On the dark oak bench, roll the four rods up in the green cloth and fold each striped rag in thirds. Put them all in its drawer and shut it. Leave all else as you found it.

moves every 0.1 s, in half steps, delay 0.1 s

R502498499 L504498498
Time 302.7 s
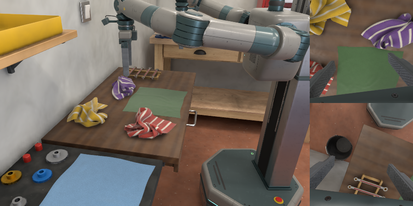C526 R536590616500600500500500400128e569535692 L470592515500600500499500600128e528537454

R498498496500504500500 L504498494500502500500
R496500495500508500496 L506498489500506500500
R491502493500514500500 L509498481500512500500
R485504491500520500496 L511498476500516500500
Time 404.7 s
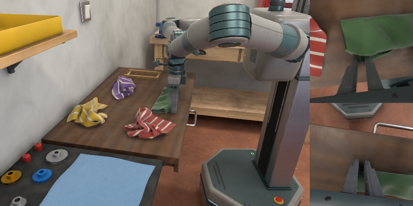C526 R527631543500600500479500402014e523565628 L521631492501600500521500598018e549528420

hold
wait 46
R502502504500500500496 L503502501500500500495
hold
hold
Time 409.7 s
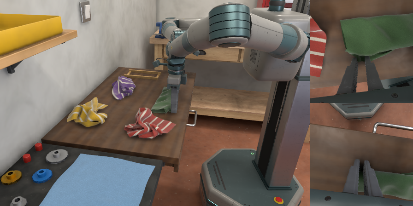C526 R527631543500600500479500402009e523565628 L521631492500600500521500598013e549528420

hold
R502502504502500499497 L503502501500500500496
hold
R503502503500500500495 L502502499500500500497
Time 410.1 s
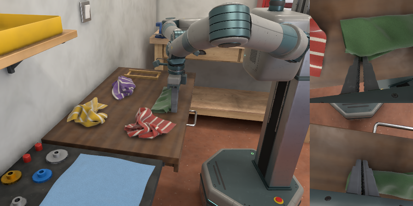C526 R527631543500600500479500402003e523565628 L521631492500600500521500598008e549528419

R503502503500500500500 Le498496505
hold
hold
hold
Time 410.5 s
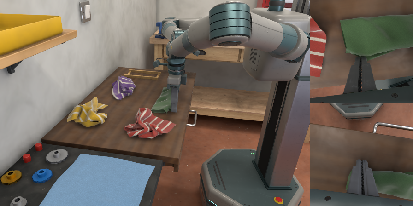C526 R527631543499600500479500402002e523565628 L521631492500600501521499598003e549527420

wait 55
R505498502 L504498500
R509496501 L504496500
R513492501 L506490500
R517486499 L508484499
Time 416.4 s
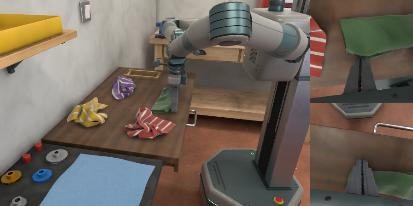C526 R528631543500600500479500402002e523565628 L521631492500600501521499598003e549527420

R520482500 L510480498
R520480500 L508478499
R518480501 L506478500
R513480501 L504478500
